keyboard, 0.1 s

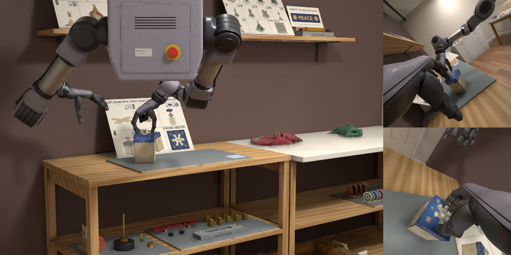R -203 293 2376, 1 99 14, -100 0 3, 47, tips 16 15 124, 24 81 125, 5 73 124, -12 43 56, -28 40 50. L -402 212 2246, 38 91 17, -82 42 -38, 96, tips 15 12 123, 26 -106 124, 5 -106 125, -16 -106 122, -40 -101 104. Base. Camera 443, 0 12 99, 100 0 0

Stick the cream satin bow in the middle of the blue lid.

R> r1 x15 thumb -1 0 0
